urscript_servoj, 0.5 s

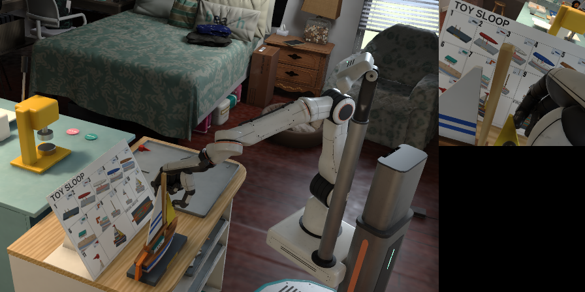R joints -73 4 101 -49 51 66, 305 586 178, -4 28 -96, 95 30 5, 9, tips 24 45 154, 25 89 157, 9 61 104, -13 56 91, -31 56 84. Torso joints 405. Base. Camera -617 1375 1070, 59 -65 -48, -70 -71 9
servoj([-1.2802, 0.0708, 1.7631, -0.8492, 0.8923, 1.1595])
rq_move(238)
set_thumb([0.024, 0.045, 0.154])
set_index([0.025, 0.089, 0.157])
set_middle([0.009, 0.061, 0.104])
set_ring([-0.013, 0.056, 0.091])
set_little([-0.031, 0.056, 0.084])
set_torso([0.405])
set_base([0.000, 0.000, 0.0000])

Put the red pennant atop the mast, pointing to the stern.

servoj([-1.2719, 0.0308, 1.6691, -0.8134, 1.0218, 1.0094])
rq_move(239)
set_thumb([0.024, 0.044, 0.154])
set_index([0.024, 0.089, 0.157])
set_middle([0.009, 0.062, 0.105])
set_ring([-0.014, 0.057, 0.094])
set_little([-0.030, 0.055, 0.084])
